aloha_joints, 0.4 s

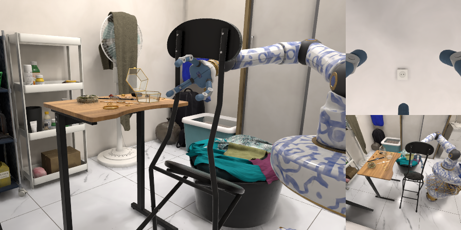R joints 61 75 88 118 -4 36 -142, 449 221 804, -4 96 -28, -87 10 49, 111, tips 0 -63 146, 54 32 147, -55 32 147. Torso joints 271. Base. Camera -38 794 875, 66 -72 -21, -74 -68 2
[1.060, 1.313, 1.539, 2.062, -0.064, 0.634, -2.471, 0.78, 0.000, -0.063, 0.146, 0.054, 0.032, 0.147, -0.055, 0.032, 0.147, 0.271, 0.000, 0.000, 0.000]

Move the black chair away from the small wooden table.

[1.050, 1.146, 1.569, 2.252, -0.026, 0.261, -2.333, 0.78, 0.000, -0.064, 0.146, 0.054, 0.032, 0.147, -0.055, 0.032, 0.147, 0.272, 0.000, 0.000, 0.000]
